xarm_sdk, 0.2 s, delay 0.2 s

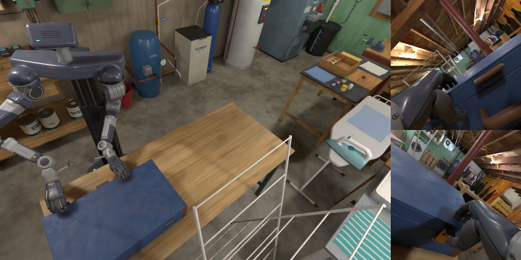R 566 -42 143, 39 15 -91, 85 32 41, 46, tips 14 15 124, 21 76 126, 4 77 125, -12 77 121, -27 79 109. L 424 212 120, 65 38 -66, -57 -34 -75, 68, tips 15 -6 125, 21 -89 125, 4 -89 126, -12 -89 122, -27 -90 109. Base. Camera 1073 465 1235, -66 15 -73, 13 99 9
right.set_servo_cartesian([565.5, -41.8, 142.6, 155.5, -0.4, 110.7])
right.set_gripper_position(411)
right.move_thumb(13.7, 15.2, 124.2)
right.move_index(20.9, 76.4, 125.8)
right.move_middle(4.3, 76.9, 125.3)
right.move_ring(-12.5, 77.5, 121.4)
right.move_little(-27.4, 79.4, 109.0)
left.set_servo_cartesian([424.4, 212.2, 120.2, -131.6, -0.1, -59.5])
left.set_gripper_position(604)
left.move_thumb(14.7, -5.5, 124.8)
left.move_index(21.0, -88.6, 125.1)
left.move_middle(3.6, -88.9, 125.8)
left.move_ring(-12.2, -88.9, 122.0)
left.move_little(-26.9, -90.0, 108.9)
base.move(0.0, 0.0, 0.0)

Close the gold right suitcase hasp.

right.set_servo_cartesian([567.3, -41.3, 142.2, 155.7, -0.4, 110.6])
right.set_gripper_position(271)
right.move_thumb(14.8, 16.8, 124.2)
right.move_index(20.9, 70.4, 125.8)
right.move_middle(4.3, 72.0, 125.3)
right.move_ring(-12.5, 72.5, 121.4)
right.move_little(-27.4, 74.4, 109.0)
left.set_servo_cartesian([424.9, 212.8, 119.2, -131.8, -0.1, -59.5])
left.set_gripper_position(592)
left.move_thumb(14.8, -5.6, 124.9)
left.move_index(20.7, -87.0, 125.7)
left.move_middle(4.6, -86.9, 124.8)
left.move_ring(-12.2, -88.8, 122.0)
left.move_little(-28.0, -91.6, 108.0)
base.move(0.3, 0.0, 0.0)
